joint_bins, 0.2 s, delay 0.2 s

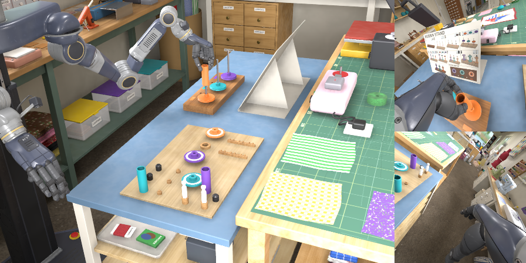R joints 43 49 -34 118 35 -115 18, 457 -257 173, 0 0 -100, 100 0 0, 96, tips 15 -12 123, 21 106 124, 4 106 125, -13 107 122, -28 104 102. L joints 80 56 -31 91 37 -98 24, 405 588 174, 19 -16 -97, -62 -79 1, 10, tips 15 -29 124, 15 -64 125, 7 -45 63, -10 -42 56, -22 -42 51. Torso joints 527. Base. Camera 1282 -827 808, -48 73 -48, 85 53 -5

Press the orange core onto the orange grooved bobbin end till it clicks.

128 128 128 128 128 128 128 255 128 128 128 128 128 128 128 128 128 128 128 128 128 128 128 129 125 127 128 127 130 127 0 128 128 128 128 128 128 128 128 128 128 128 128 128 128 128 128 128 128 128
